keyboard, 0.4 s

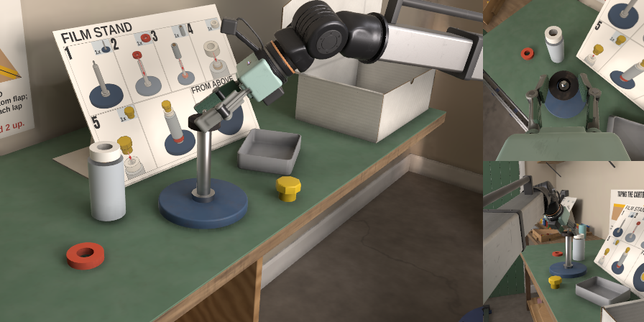R -45 351 913, -77 63 -7, -9 0 100, 52. Camera 522, 2 43 90, 100 -4 0

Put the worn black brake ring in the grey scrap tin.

> d16 r25 w28 e1 x9
